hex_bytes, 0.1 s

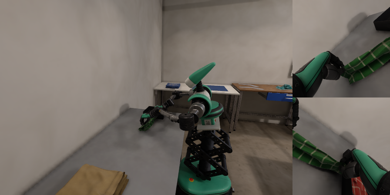R 92 613 1397, -22 97 12, -85 -25 47, 0, tips 14 48 120, 19 59 125, 4 57 124, -12 53 122, -28 55 109. L -25 613 1212, -22 97 12, 84 25 -48, 0, tips 18 -49 121, 20 -61 127, 4 -53 124, -13 -50 122, -27 -52 110. Base. Camera 681, 0 29 96, 100 1 0

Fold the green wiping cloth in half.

7EC7E67F8800800800FFF80080080080080080080080080080080080080080080080C8207FB7FE7FA7E4FFF800800800800800800800800800800800800800800800800800800
